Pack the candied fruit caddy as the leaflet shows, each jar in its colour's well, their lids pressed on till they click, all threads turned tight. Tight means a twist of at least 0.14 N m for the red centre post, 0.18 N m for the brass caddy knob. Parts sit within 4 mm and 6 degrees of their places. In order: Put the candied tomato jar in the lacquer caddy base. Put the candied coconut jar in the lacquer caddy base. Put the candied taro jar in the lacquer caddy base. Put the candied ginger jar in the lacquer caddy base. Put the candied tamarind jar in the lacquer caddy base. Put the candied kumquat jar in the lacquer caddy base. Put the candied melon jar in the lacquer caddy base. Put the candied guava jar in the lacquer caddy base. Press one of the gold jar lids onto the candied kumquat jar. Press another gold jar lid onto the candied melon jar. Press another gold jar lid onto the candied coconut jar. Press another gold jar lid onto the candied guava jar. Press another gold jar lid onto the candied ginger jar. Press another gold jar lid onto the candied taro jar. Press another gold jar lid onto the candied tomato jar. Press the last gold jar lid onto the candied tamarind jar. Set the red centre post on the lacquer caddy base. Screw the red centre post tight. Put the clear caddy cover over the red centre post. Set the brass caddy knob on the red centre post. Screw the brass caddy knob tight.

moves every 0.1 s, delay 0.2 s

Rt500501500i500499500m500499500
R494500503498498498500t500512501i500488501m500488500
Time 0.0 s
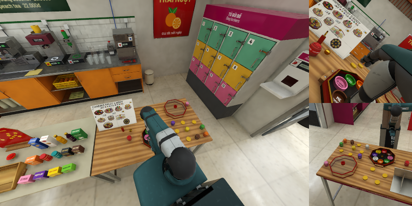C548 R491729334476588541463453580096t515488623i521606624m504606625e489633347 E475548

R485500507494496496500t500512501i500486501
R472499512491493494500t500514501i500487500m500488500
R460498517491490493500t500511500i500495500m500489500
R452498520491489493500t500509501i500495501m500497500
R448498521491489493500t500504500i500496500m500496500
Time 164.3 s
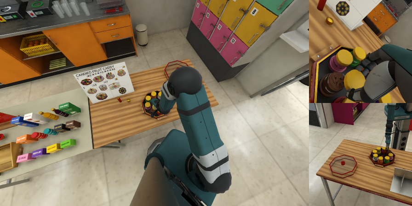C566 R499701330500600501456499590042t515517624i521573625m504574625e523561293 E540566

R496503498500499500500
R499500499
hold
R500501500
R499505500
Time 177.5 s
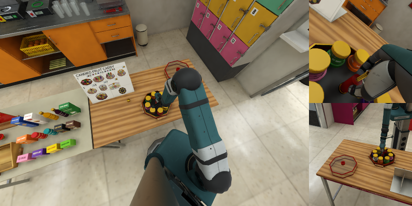C566 R505707347493600498475500597016t514525624i516567625m506545566e527570300 E540566

Rt491508500i509492500
Rt499510500i501491499m500500502
Rt507512499i494488497
Rt511514498i492486496
Rt512509499i494490497
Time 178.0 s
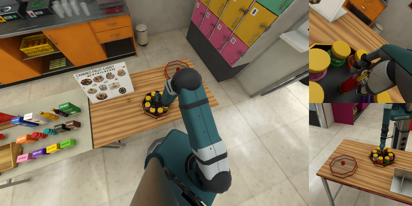C566 R505707347493600498475500597003t500533625i530558625m506545569e527570300 E540566

Rt512508499
Rt513509499i494491496
Rt513510497i494491495m500500501
Rt513511497i493490495
Rt513513496i494489495
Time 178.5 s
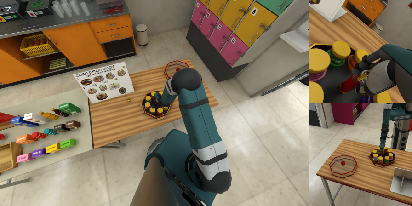C566 R505707347493600498475500597005t504531625i526559626m506545569e527570300 E540566

Rt513514495i495488495
hold
Rt509516495i499487496
Rt503500499i498502500
Rt503497499i499505500
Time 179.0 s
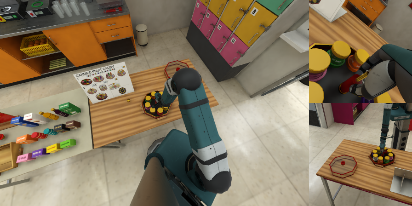C566 R505707347493600498475500597011t514528625i516562625m506545570e527570300 E540566

Rt501496500i499505500
Rt496498500i503503500
Rt489501500i510499500
Rt485505500i515495500
Rt486507500i513493500
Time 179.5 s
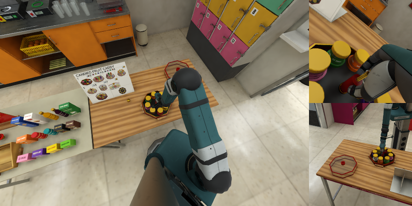C566 R505707347493600498475500597017t514524624i517568625m507545570e527570300 E540566

Rt494509500i505492499
Rt504512500i497489498
Rt511514498i493486496
Rt513509499i494490497
Ri494491497
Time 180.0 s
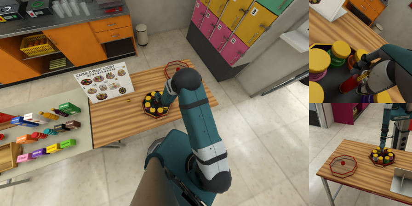C566 R505707347493600498475500597001t501534625i529557625m506545570e527570300 E540566

Rt513508499i494491496
Rt513510498i494491496
Rt513511497i494490495
Rt513512496i493490495
Rt513513495
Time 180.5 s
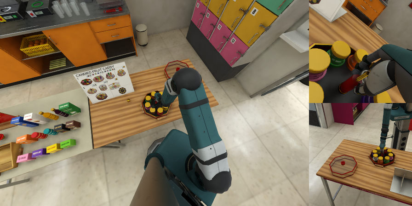C566 R505707347493600498475500597006t505531625i525559625m506545570e527570300 E540566

Rt512515496i495488496
Rt511516495
Rt505501499i497501500
Rt503498499i499503500
Rt501496500i499505500
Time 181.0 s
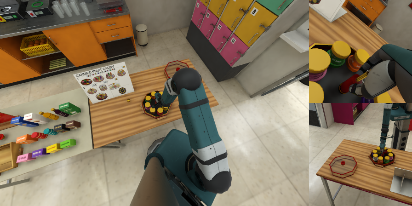C566 R505707347493600498475500597011t515528625i515563625m507545570e527570300 E540566

Rt498497500i501503500
Rt492499500i508501500
Rt486504500i513497500
Rt485507500i514493500
Rt491508500i508492500
